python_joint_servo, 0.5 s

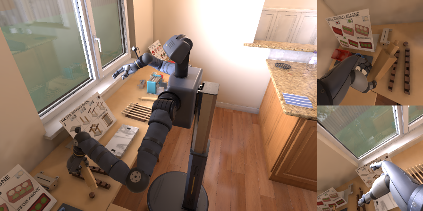R joints 73 43 -49 138 -128 87 -42, 469 -49 520, 30 83 -46, 86 -45 -24, 96, tips 15 -12 123, 23 106 124, 6 106 125, -10 40 66, -21 39 60. L joints -7 69 9 112 57 -86 64, 431 461 244, -13 -30 -95, -68 -66 30, 33, tips 15 -23 124, 23 -72 125, 5 -70 125, -10 -43 56, -22 -42 51. Torso joints 810. Base. Camera -146 929 1059, 27 -78 -56, -94 -33 0
right.servo_j([1.279, 0.756, -0.856, 2.414, -2.231, 1.516, -0.727])
right.gripper.move(0.096)
right.move_thumb(0.015, -0.012, 0.123)
right.move_index(0.023, 0.106, 0.124)
right.move_middle(0.006, 0.106, 0.125)
right.move_ring(-0.010, 0.040, 0.066)
right.move_little(-0.021, 0.039, 0.060)
left.servo_j([-0.114, 1.196, 0.163, 1.958, 0.987, -1.493, 1.118])
left.gripper.move(0.033)
left.move_thumb(0.015, -0.023, 0.124)
left.move_index(0.023, -0.072, 0.125)
left.move_middle(0.005, -0.070, 0.125)
left.move_ring(-0.010, -0.043, 0.056)
left.move_little(-0.022, -0.042, 0.051)
torso.move(0.810)
base.move(0.000, 0.000, 0.000)

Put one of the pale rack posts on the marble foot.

right.move_middle(0.005, 0.106, 0.125)
right.move_ring(-0.010, 0.040, 0.067)
left.servo_j([0.040, 1.102, -0.039, 2.065, 0.914, -1.472, 1.180])
left.gripper.move(0.018)
left.move_thumb(0.017, -0.042, 0.119)
left.move_index(0.023, -0.060, 0.123)
left.move_middle(0.005, -0.064, 0.124)
left.move_ring(-0.010, -0.043, 0.055)
